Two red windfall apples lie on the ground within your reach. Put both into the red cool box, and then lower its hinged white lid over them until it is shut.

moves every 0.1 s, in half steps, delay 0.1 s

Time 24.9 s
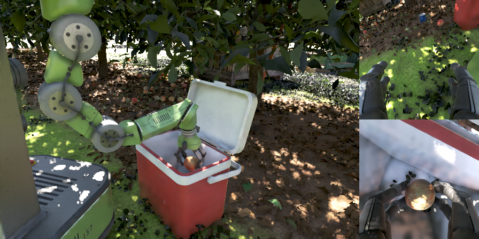C520 R514633474509598516590499455047t519469646i518532646m482533646r482467646e442576423 L320623498558558558551530419126t518574647i518426647m482426647r482574647e355576437

R483594489479478513500
R483592489479478513500
R486580491483482511500
R490570493488488507500
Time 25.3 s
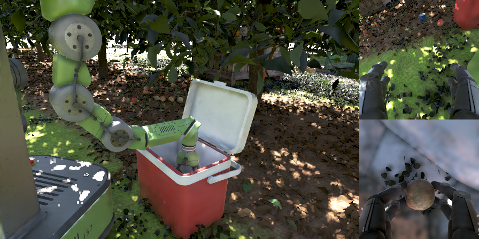C520 R510654471497600501596503471047t519469646i518532646m482533646r482467646e448578428 L320623498558558558551530419126t518574647i518426647m482426647r482574647e355576437

R496560496494494504500
R496552498
R498540498
R498530500
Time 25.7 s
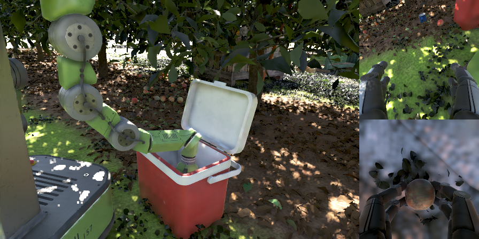C520 R509666470494600496597505474047t519469646i518532646m482533646r482467646e452579431 L320623498558558558551530419126t518574647i518426647m482426647r482574647e355576437

R502514500
hold
Ri501484496m501482496r501516496
hold
R500498500t500508498i501488497m501487497r501512497
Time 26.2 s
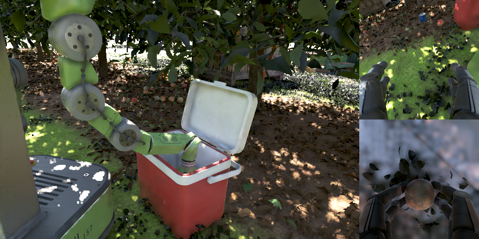C520 R509670470495600497597504474047t519469646i518532646m482533646r482467646e453579432 L320623498558558558551530419126t518574647i518426647m482426647r482574647e355576437

R498500500t500503499i500496499m500495499r500504499
Rt500499500i500501500m500501500r500499500
R500498500t500499500i500501500m500501500r500499500
Rt500498500i500502500m500502500r500499500
R500494500t500498500i500502500m500502500r500498500
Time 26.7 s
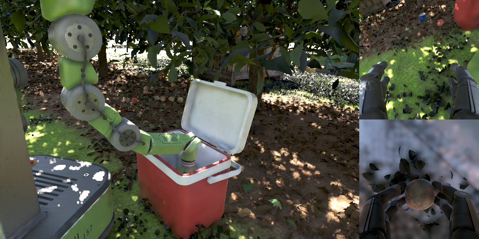C520 R509670470495600497597504474052t519466646i518534646m482535647r482465646e453579432 L320623498558558558551530419126t518574647i518426647m482426647r482574647e355576437

R500494500t500494500i500506500m500506500r500495500
R500494500t500489500i500511500m500511500r500489500
R500494500t500485500i500515500m500515500r500485500
R500480500t500484500i500516500m500516500r500484500
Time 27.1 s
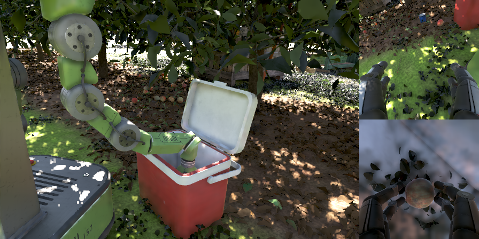C520 R509669470495600497597504474072t519456647i518544646m482545647r482456647e453579432 L320623498558558558551530419126t518574647i518426647m482426647r482574647e355576437

R498462500m500510500
R500436502502502498500e481500487
R504414504506506496500e479500483
R506404508510516493500
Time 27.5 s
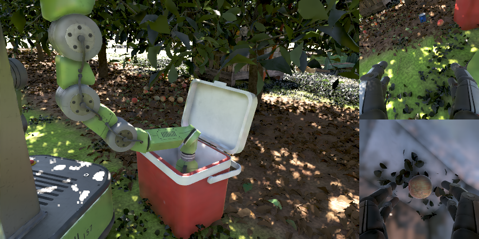C520 R509656471497600499596503472094t519445646i518555646m482555647r482445647e449579429 L320623498558558558551530419126t518574647i518426647m482426647r482574647e355576437

R507402510517526489500i500501500
R507404512519530485500
R509402514521530485500
R509398516521528485500m500501500
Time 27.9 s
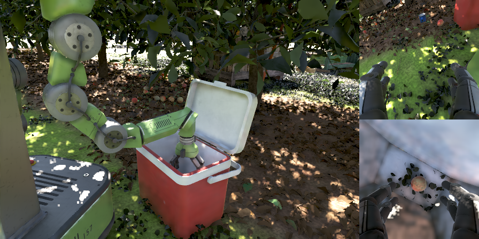C520 R511638473506599510590499456094t519445646i518555646m482555647r482445647e444578425 L320623498558558558551530419126t518574647i518426647m482426647r482574647e355576437

R509394516519528487500
R509394516519528487500
R509398520519528487500
R503408524519526487500
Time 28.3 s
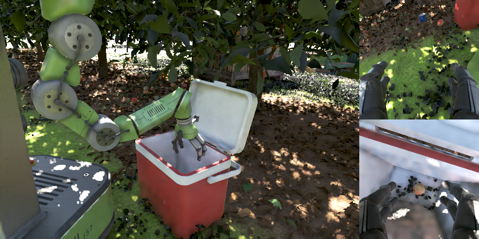C520 R513616477520596522579497439094t519445646i518555646m482555647r482445647e439574422 L320623498558558558551530419126t518574647i518426647m482426647r482574647e355576437

R494420530519526485500
R482434543519522487500e484498497
R469444558515516489500e490500503
R456460574510508491500e497498510
